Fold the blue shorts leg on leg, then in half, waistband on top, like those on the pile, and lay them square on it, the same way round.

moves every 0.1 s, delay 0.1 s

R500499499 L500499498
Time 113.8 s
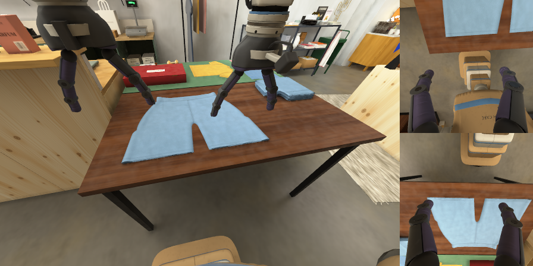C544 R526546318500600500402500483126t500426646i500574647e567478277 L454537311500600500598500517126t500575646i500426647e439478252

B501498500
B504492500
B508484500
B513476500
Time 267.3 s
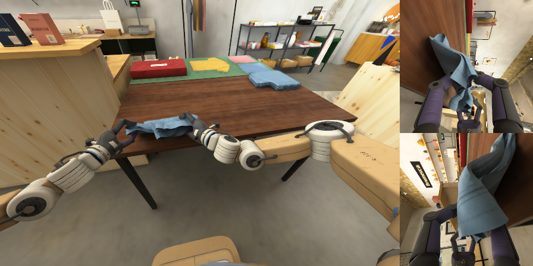C544 R481584357434513574502599485003t500488643i500508642e584564307 L437584348529513595498401515000t500510643i500493643e370569247

R500479517498500499500e500479506 L499479516498500500500
R499479518e498482505 L498479517
R499479518i500466477 L498479519
R499479520 L498479520
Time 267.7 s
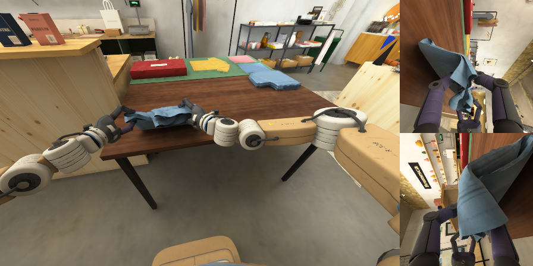C544 R480576365435515574503599483003t500488643i500508642e584556309 L435576356529515594497401517000t500510643i500493643e370563251

R499480521 L499480521
R499480521 L499480521
R500479521 L500480521
R501479520 L500480520
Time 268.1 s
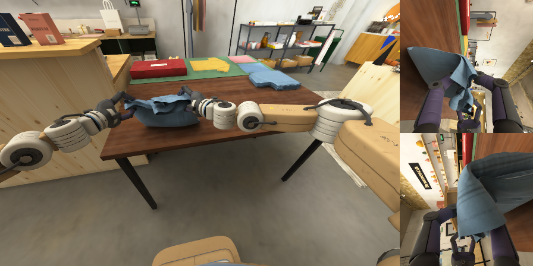C544 R479568375435515574503599483003t500488643i500508642e583551310 L435568366529515594497401517000t500510643i500493643e373558257

R502480519 L502480518
R504479519 L504478518
R508479518501499501500 L507478518501499500500
R512478519 L511478518
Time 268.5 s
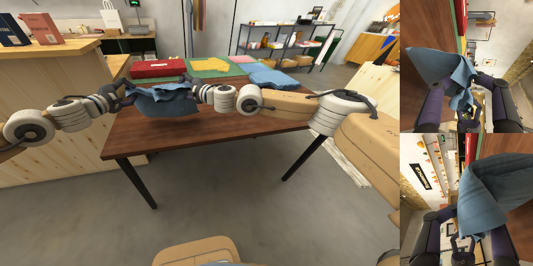C544 R480559383434515574503599483003t500488643i500508642e581546311 L436559375529515594497401517000t500510643i500493643e377554264

R515480518501499500500 L514480516
R516481517 L516480515501499500500
R516484514 L516484514
R516487513 L516488513
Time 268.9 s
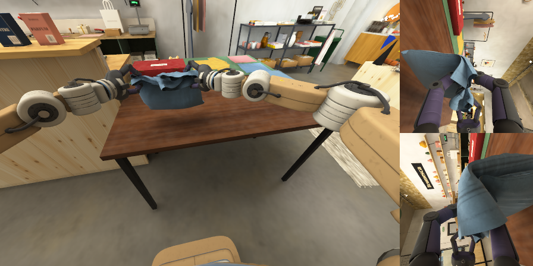C544 R486552392433514573503599484003t500488643i500508642e582542311 L442551382528514595497401515000t500510643i500493643e384550271

R517490512501499500500 L517490511501499501500
R518491512 L518490511
R519491512 L519491511
R519491511 L519492510
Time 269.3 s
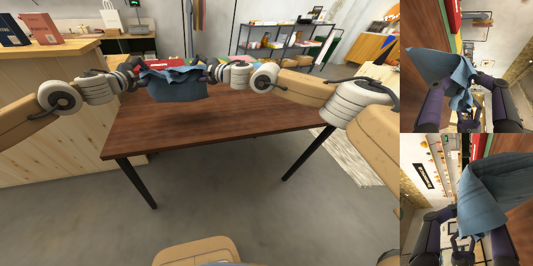C544 R494548398432513573503599485003t500488643i500508642e585540310 L449547388527514595497401515000t500510643i500493643e392548277

R519492510501500500500 L519493509
R519493509 L519493508
R519493508 L519493508501499500500
R520494508 L519494507
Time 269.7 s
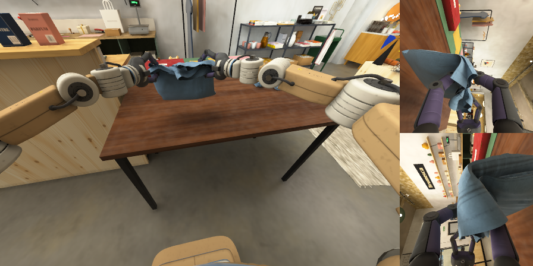C544 R502545403432513573503599486003t500488643i500508642e588538309 L458545393527513595497401515000t500510643i500493643e400545282

R519495507 L518496506
R518496507501499500500 L518496506
R518496506 L517496505
R518497505 L517496504
